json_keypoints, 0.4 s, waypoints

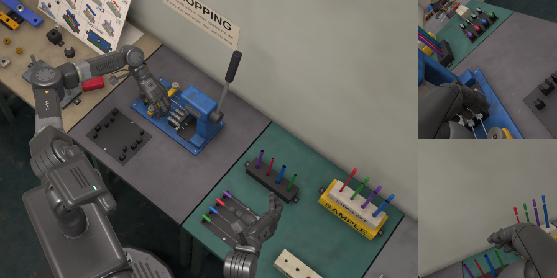R 444 -123 387, 17 82 -55, 98 -17 5, 96, tips 15 -12 123, 21 106 124, 4 106 125, -13 107 122, -28 104 102. L 402 452 75, 0 0 -100, -28 96 -1, 82, tips 15 0 124, 21 -96 127, 4 -98 125, -13 -96 122, -28 -94 108. Base. Camera 25 -501 1799, 26 38 -89, 88 -48 5
{"right": {"points": [423.7, -221.9, 453.0, 387.0, -113.6, 384.5, 501.2, -133.3, 390.5], "thumb": [14.9, -12.0, 123.1], "index": [21.1, 105.6, 124.2], "middle": [3.9, 106.3, 125.3], "ring": [-12.5, 106.7, 121.6], "little": [-28.1, 104.4, 102.2]}, "left": {"points": [402.0, 452.4, 195.0, 388.3, 501.0, 74.7, 416.6, 402.8, 75.3], "thumb": [15.0, 0.5, 124.2], "index": [21.1, -95.6, 126.7], "middle": [4.0, -97.8, 125.3], "ring": [-12.6, -96.3, 121.9], "little": [-27.7, -93.5, 107.6]}, "base": [0.0, 0.0, 0.000]}

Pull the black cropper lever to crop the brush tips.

{"right": {"points": [424.1, -222.3, 452.8, 387.5, -114.0, 384.2, 501.6, -133.7, 390.3]}, "left": {"points": [421.2, 461.3, 259.6, 395.4, 478.5, 137.9, 424.0, 410.9, 144.6], "thumb": [15.0, -12.2, 124.2], "index": [21.1, -79.5, 125.5], "middle": [4.1, -79.0, 125.3], "ring": [-12.7, -78.7, 121.8], "little": [-27.2, -80.3, 108.8]}, "base": [0.0, 0.3, 0.000]}
